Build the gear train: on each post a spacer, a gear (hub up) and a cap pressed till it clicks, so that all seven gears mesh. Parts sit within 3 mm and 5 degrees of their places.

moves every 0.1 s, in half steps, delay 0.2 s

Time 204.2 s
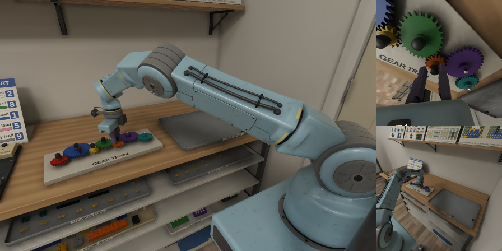C527 R428600414500600500515500599024e484522361

R533462508499506502500
R558466517499512502500
R586478525501518503500
R609492529501522503500
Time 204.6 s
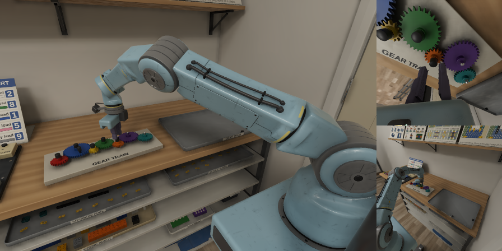C527 R435594416499600500519500598024e487513360

R618500533502524501500
R622500535502524501500
R619500531499524502500
R621500532499524502500
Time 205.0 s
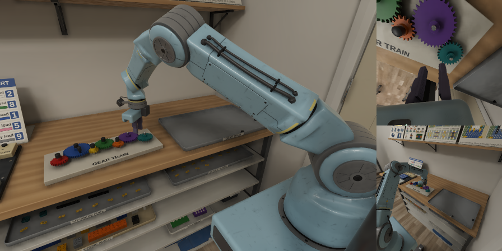C527 R456593422498600501534500594024e495500361

R620500534502524501500
R617500532502524501500
R621500532501524503500
R618500533501524503500
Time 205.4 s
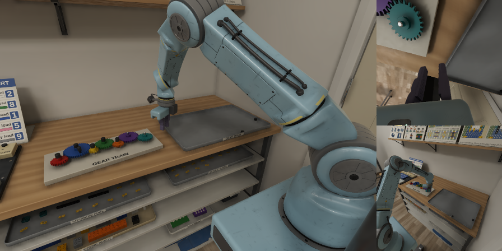C527 R482593429497600502550500587024e504491366

R618500533502524501500e553476540
R617500532502522501500
R620500534502524501500
R618500533502524501500
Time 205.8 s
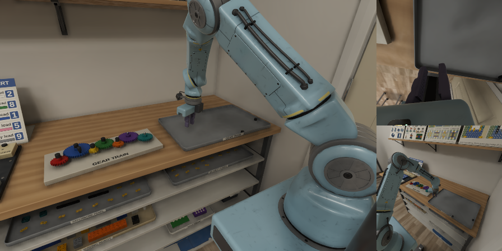C527 R508593436495600504565500576024e516486374

R618500533502524501500
R623500533502524501500
R618500533502524501500
R617500532502524501500
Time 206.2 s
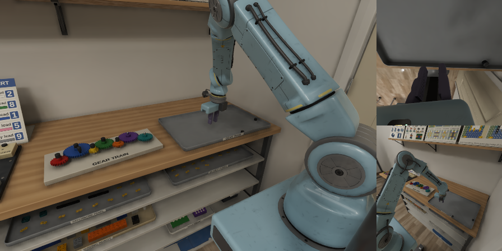C527 R537593444495600506579500562024e527484383

R610506530502522501500
R598516527502518501500
R568536519502512501500
R540550511500508500500
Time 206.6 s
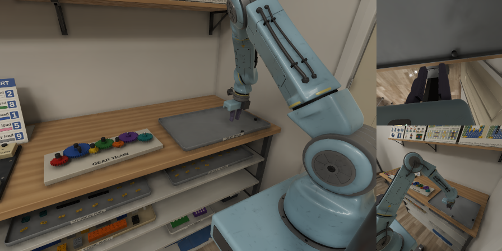C527 R559594450495600508587500549024e539486392

R517546506
R506530501
R500512500
R500504500
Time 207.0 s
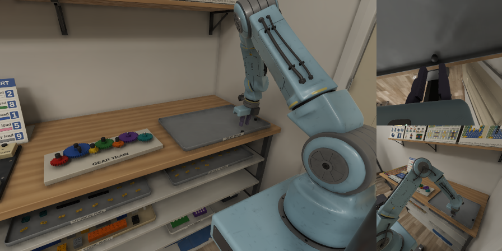C527 R566603452495600508589500545024e542492399

hold
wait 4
R497508501
R497518501
R494528501
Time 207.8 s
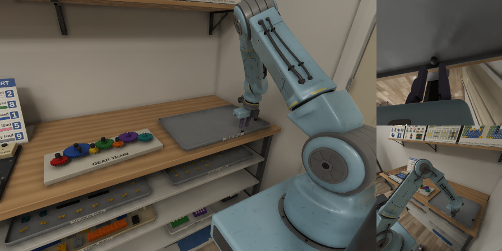C527 R566604452495600509589500545024e542492399

R494532501
R494526499
R498516499
hold
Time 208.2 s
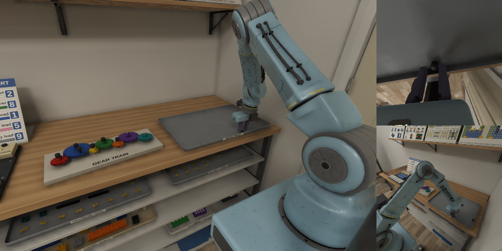C527 R565610452495600508589500545024e542496402

hold
R498500499502502501476
hold
R500500500500500500500
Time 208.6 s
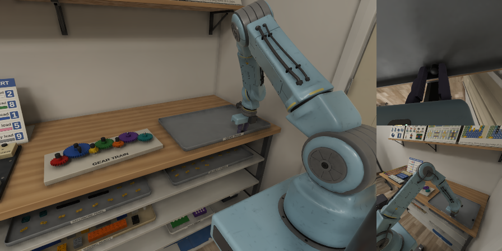C527 R565611452495600509589500545024e542496402

hold
hold
hold
R500486500
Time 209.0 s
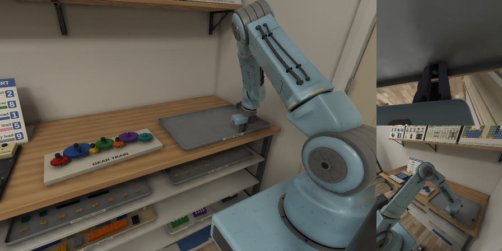C527 R565611452495599509590500544015e542496402

R500466500
R494438499
R488420497500496500500
R463428491500492500500
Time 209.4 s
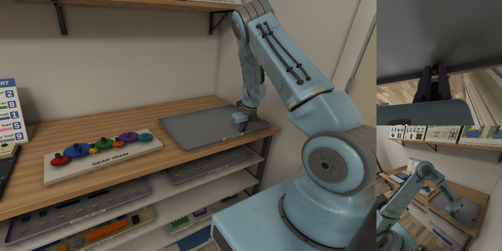C527 R565606452495599509590500544015e541492399

R436450486498488499500
R407476480499482497500
R390494477500478500500
R379502475500476500500
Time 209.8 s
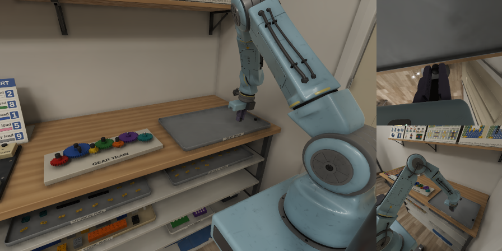C527 R554592450495600508586500551015e534485389

R381504476500476500500
R380504473500474500500
R380504473500474500500
R377502474500476500500
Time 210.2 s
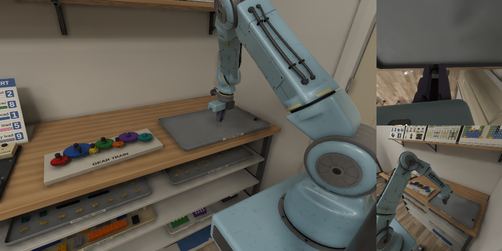C527 R529593444494600508576500565015e522486380

R379504475499476502500
R380504473501476503500e460516473
R380504473502476501500e460518473
R380502473500474500500
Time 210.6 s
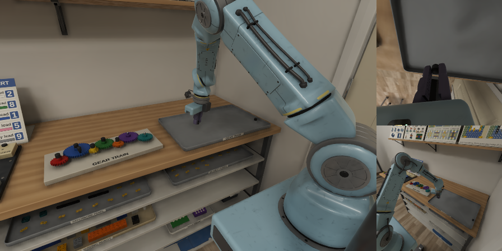C527 R503593439492600506562500578015e512489373

R382502474500476500500
R381502476500476500500
R379504475500476500500
R384504475500476500500
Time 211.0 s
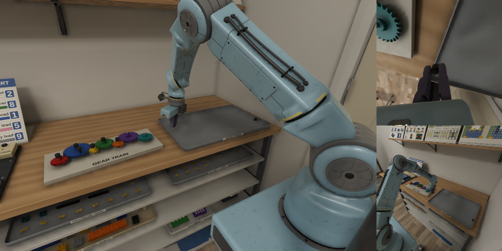C527 R477594433491600505547500588015e502495368

R391502475502476501500
R405502479502480501500
R423502483499484502500
R450502490499490502500
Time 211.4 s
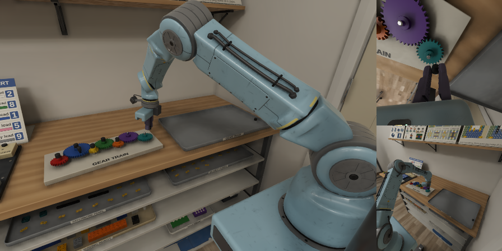C527 R452595427491600503530500595015e494505365

R471500494500494500500
R486500496
hold
hold
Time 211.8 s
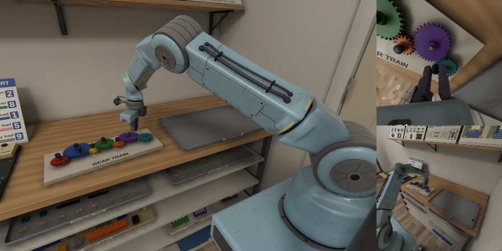C527 R442595425491600502524500597015e491509365

hold
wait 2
R493502503
R482504506
R471506508
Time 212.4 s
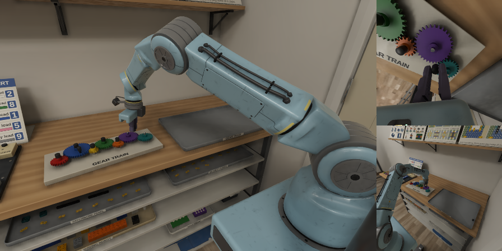C527 R442595425490600502524500597015e491509365

R469506509
R474504508
R483504504
R492508502
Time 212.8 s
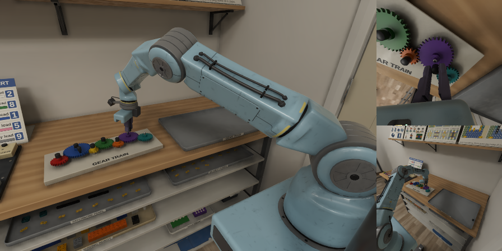C527 R436596427491600502524500597015e489516367

R497514501
R500518500
R500518500
R500520500
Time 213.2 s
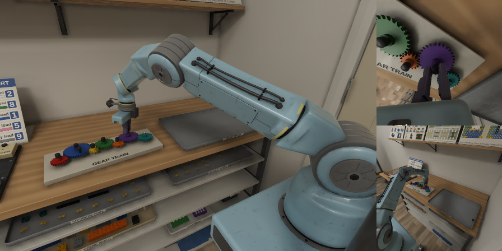C527 R435599427491600502524500597015e489518368

R500518500
hold
hold
R500504500
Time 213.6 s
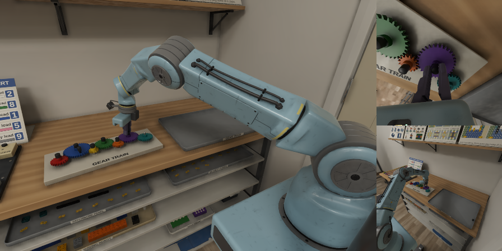C527 R435600427490599502524500597015e489519368

R500494500
R500492500
hold
R499490502
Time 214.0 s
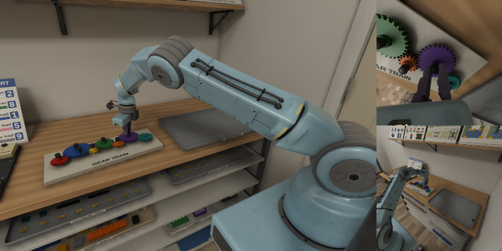C527 R435600427491600502524500597015e488518368

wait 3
R501494503502500501510
R502498504500500500509
hold
hold
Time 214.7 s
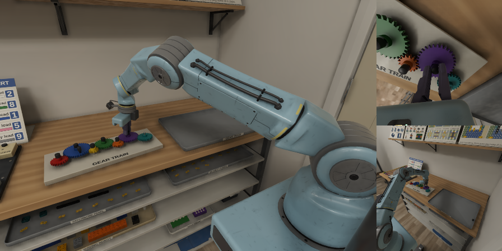C527 R435599428490599503524499597022e489518368

hold
R500502500
hold
hold
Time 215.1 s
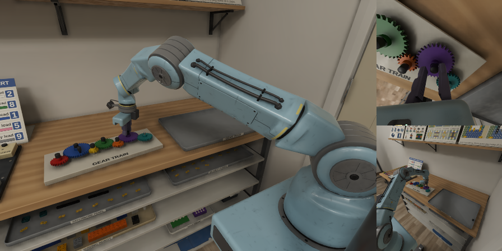C527 R435600428491600502524500597024e489519368

hold
R504484500
R511468505500498500500
R534464514500494500500
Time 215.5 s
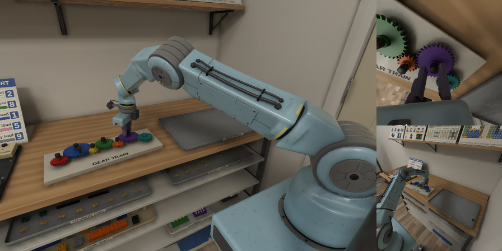C527 R435599428491600502524500597024e489518368

R563472524500492500500
R590482537501488498500
R609492544499486497500
R618500549499484497500
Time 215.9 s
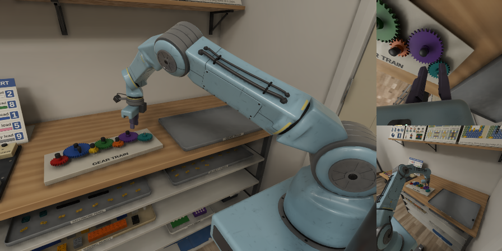C527 R448593433491600502517499598024e495508370

R621500548499484497500
R619500547499484497500
R620500550499484497500
R621500548499482497500
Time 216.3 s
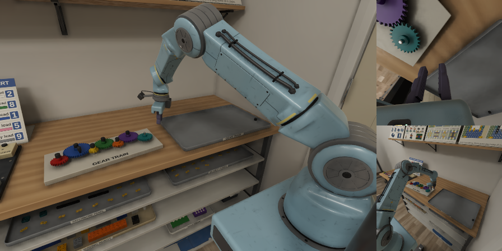C527 R473592443492600501505500600024e506500379

R619500547499484497500
R618500549500484496500
R621502551500484496500
R619500547499484497500
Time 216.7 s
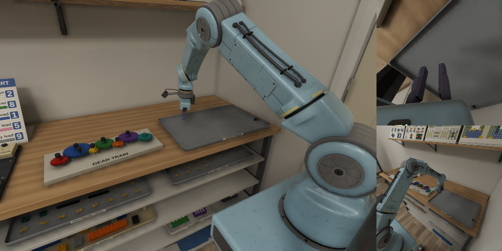C527 R503593455494600500491500600024e519496388

R621500548501484498500
R618500549501484498500
R621500548500484496500
R621500548500484496500
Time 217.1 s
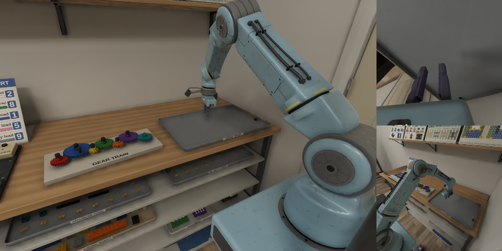C527 R526593465495600499480500598024e534495398

R621500548501484498500
R619500547501484498500
R618500549502482497500
R620500550502482497500
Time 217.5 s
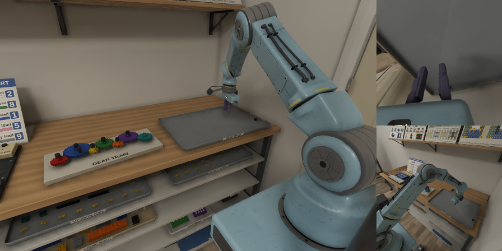C527 R552593475497600499468500595024e549498406

R621500548501484498500
R611506545501486498500
R598514539501488498500
R571534530501490498500
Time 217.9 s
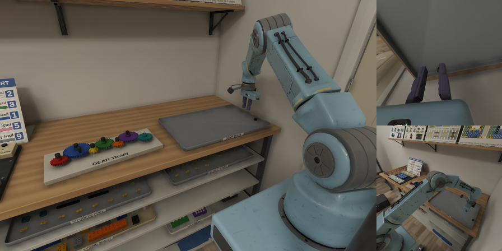C527 R577593485499600500456500590024e565505413

R545552518501494498500
R518548509
R503530502
R500514500
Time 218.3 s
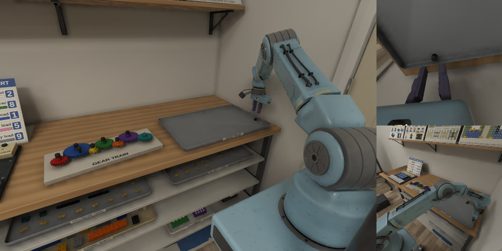C527 R588602490500600500451500587024e572514418

hold
R500500500
hold
hold
hold
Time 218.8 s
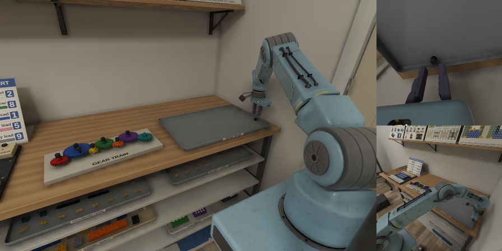C527 R588604490500600500452500588024e572515419

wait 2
R498508499
R499518497
R500530496
R503534495
R503528495
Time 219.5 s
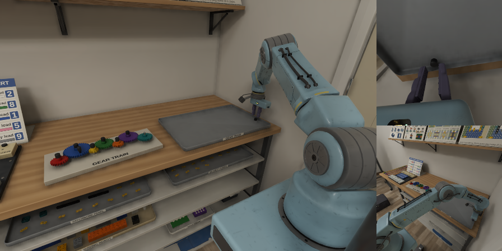C527 R588607489500600500452500588024e572517419

R502516497
R500508500
hold
R500500500
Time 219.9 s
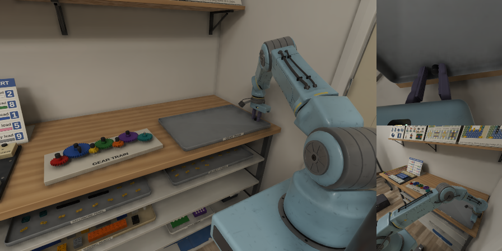C527 R588612489500600500452500588024e572519420

R500498500500500500476
hold
hold
hold
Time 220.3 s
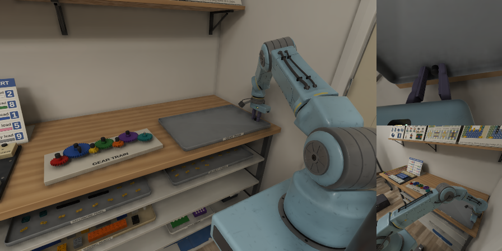C527 R588611489500600500452500588015e572519420

hold
hold
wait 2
R500484500
R500464500
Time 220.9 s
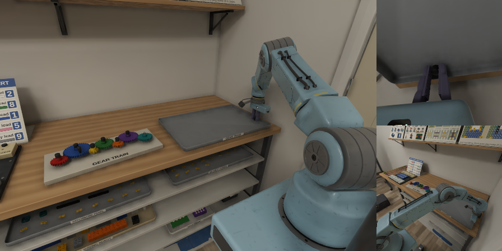C527 R588611489500600500452500588015e572519420

R495434497
R488418493
R464426482500506500500
R437450468500510500500
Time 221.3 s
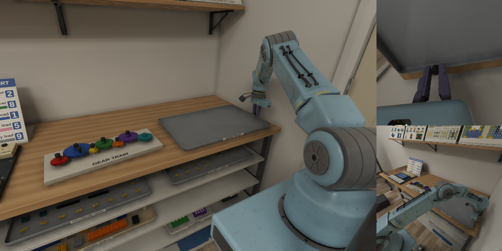C527 R587599488500600501452499588015e571511417

R408476458498514499500
R395494450498516499500
R387504447499518502500
R387502447499518502500
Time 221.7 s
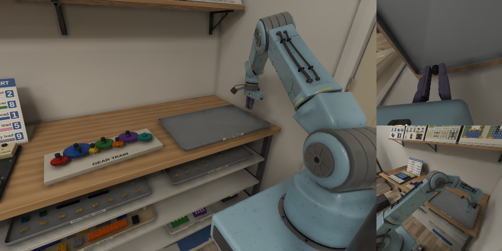C527 R569592480500600500461500592015e558500410

R385502446500518500500
R384504445500518500500
R387504447500518500500
R389504448500518500500
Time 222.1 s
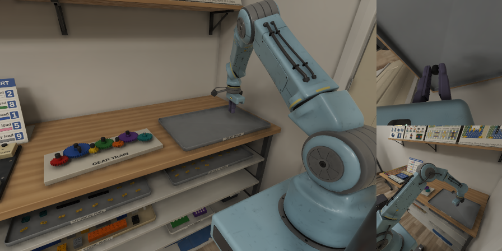C527 R545593468500600500474500596015e542494401

R385504446499518502500
R385502446499518502500e439494458
R389502448500518500500e440498456
R387502447500516500500
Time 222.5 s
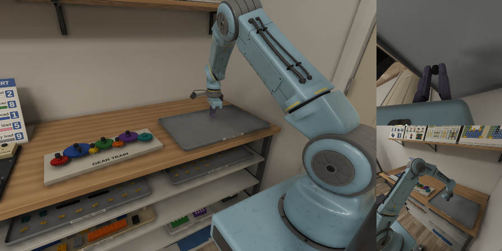C527 R520594456500600500487500599015e527493392

R386504444500516500500
R387504447499518502500
R385504446499518502500
R387502447500518500500
